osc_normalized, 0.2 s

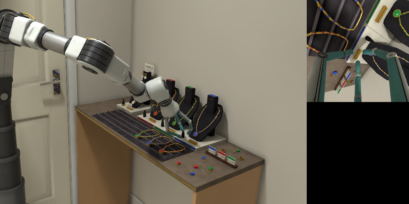R 615 -570 69, 56 -7 -83, 82 -12 56, 31, tips 0 -22 199, 19 11 199, -19 11 199. Base. Camera -541 -1544 722, 66 68 -32, 72 -69 4

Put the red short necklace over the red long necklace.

[-0.317, 0.013, 0.002, 0.049, 0.347, 0.009, 0.65, 0.000, 0.000, 0.000, 0.000, 0.000, 0.000, 0.000, 0.000, 0.000, 0.000, 0.000, 0.000]
